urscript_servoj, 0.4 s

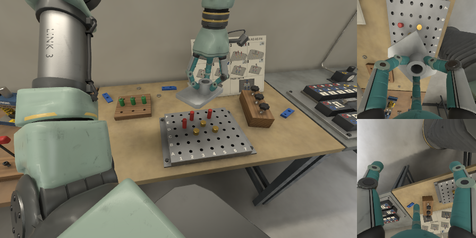R joints 120 36 -82 101 -114 141 107, 418 -174 284, 0 0 -100, 0 100 0, 142, tips 0 -82 147, 71 41 147, -71 41 147. L joints -34 140 51 101 -83 104 -81, 438 251 247, -1 0 -100, -7 -100 0, 35, tips 0 25 145, 21 -13 145, -23 -13 145. Torso joints 248. Base. Head 41 43. Camera 88 55 469, 55 48 -68, 66 -75 0
servoj([2.1031, 0.6354, -1.4306, 1.7582, -1.9982, 2.4661, 1.8593]) # right
rq_move(0) # right
set_thumb([0.000, -0.082, 0.147]) # right
set_index([0.071, 0.041, 0.147]) # right
set_middle([-0.071, 0.041, 0.147]) # right
servoj([-0.5993, 2.4457, 0.8915, 1.7712, -1.4539, 1.8183, -1.4115]) # left
rq_move(192) # left
set_thumb([0.000, 0.025, 0.145]) # left
set_index([0.021, -0.013, 0.145]) # left
set_middle([-0.023, -0.013, 0.145]) # left
set_torso([0.248])
set_base([0.000, 0.000, 0.0000])
set_head([0.7165, 0.7505])

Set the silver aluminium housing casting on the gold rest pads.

servoj([2.1021, 0.6375, -1.4282, 1.7620, -1.9973, 2.4658, 1.8620]) # right
servoj([-0.8308, 2.4486, 0.9327, 1.8653, -1.5362, 1.5791, -1.7316]) # left
rq_move(219) # left
set_thumb([0.000, 0.002, 0.134]) # left
set_index([-0.006, 0.003, 0.127]) # left
set_middle([0.005, 0.005, 0.126]) # left
